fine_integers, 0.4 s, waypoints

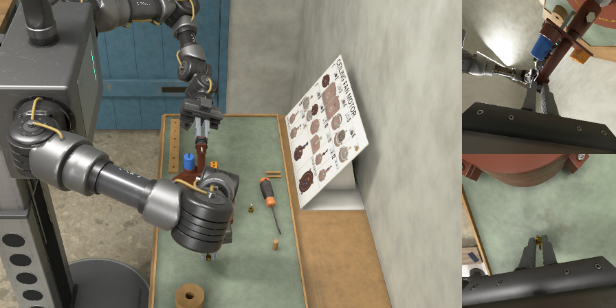R 423 -215 50, 0 6 -100, 99 17 1, 14. L 405 12 262, 1 -100 1, 94 1 -33, 11. Base. Camera 405 -1148 1294, 5 73 -69, 100 -4 4
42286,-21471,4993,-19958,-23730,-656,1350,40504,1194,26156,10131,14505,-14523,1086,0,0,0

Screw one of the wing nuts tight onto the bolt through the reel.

41651,-18866,14567,-17453,-19507,-6417,0,40554,1112,26229,3660,20017,-20101,0,1,3,1
